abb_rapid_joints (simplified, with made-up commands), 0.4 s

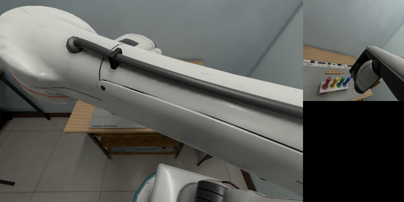R joints -80 -22 111 -90 107 62, 329 313 1153, 34 5 -94, 92 -23 33, 0, tips 30 63 114, 24 68 177, 8 62 106, -14 57 94, -32 55 85. Torso joints 374. Camera 13 176 1435, 61 16 -77, 26 -97 0
MoveAbsJ [-80.2,-21.7,110.8,-90.4,106.9,62.1], v10, fine, tool0;
g_MoveTo 0.0;
Set_thumb [30.0,62.6,113.9];
Set_index [24.4,67.8,176.8];
Set_middle [8.3,62.2,105.6];
Set_ring [-13.9,56.6,93.6];
Set_little [-31.8,55.0,84.8];
Set_torso [373.6];

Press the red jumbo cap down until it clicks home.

MoveAbsJ [-80.7,-22.1,110.9,-90.8,108.3,61.2], v20, fine, tool0;
Set_thumb [30.2,62.8,114.1];
Set_index [24.0,67.9,176.8];
Set_middle [8.3,62.2,105.4];
Set_ring [-13.9,56.6,93.5];
Set_little [-31.8,55.0,84.7];
